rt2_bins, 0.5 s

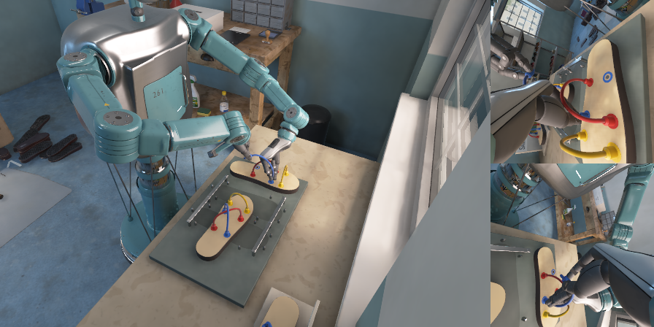R 473 -32 175, 33 26 -91, -61 79 0, 0, tips 16 37 124, 16 58 126, 6 45 63. L 547 19 68, 31 -28 -91, 60 80 -4, 0, tips 14 -41 125, 17 -51 126, 7 -45 63. Base. Camera 806 -745 817, -33 68 -65, 89 46 3

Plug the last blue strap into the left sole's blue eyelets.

0 128 128 128 128 128 128 255 128 128 128 128 128 128 128 128 128 129 127 133 128 128 128 255 128 128 128 128 128 128 128 128 128 128 128 128
